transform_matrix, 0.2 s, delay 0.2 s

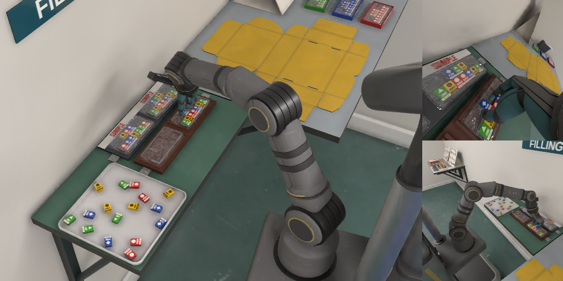R 465 -291 835, 14 17 -98, -14 -97 -19, 13, tips 13 21 105, 13 57 105, 5 36 62. Base. Camera 72 717 1829, 21 -66 -72, -95 -31 1
matrix: 0.981 -0.140 0.138 0.465 -0.162 -0.972 0.171 -0.291 0.110 -0.190 -0.976 0.835; gripper: 0.013; thumb: 0.013 0.021 0.105; index: 0.013 0.057 0.105; middle: 0.005 0.036 0.062
base: 0.000 0.000 0.000

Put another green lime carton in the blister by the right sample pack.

matrix: 0.977 -0.179 0.116 0.476 -0.194 -0.972 0.134 -0.243 0.089 -0.153 -0.984 0.852; middle: 0.005 0.037 0.062
